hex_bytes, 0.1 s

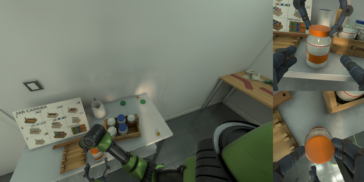R -264 687 240, 0 100 9, 100 0 2, 48, tips 0 -32 144, 12 33 146, -12 34 147. L -236 727 168, -33 21 92, 94 0 34, 86, tips 0 52 145, 12 -51 147, -12 -51 147. Base. Head -20 41. Camera 808, 0 65 76, 100 0 0

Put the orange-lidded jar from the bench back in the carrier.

800800800800800800BC080080080080080080080080080080080080080080080051F800800800800800800800800800800800800800800
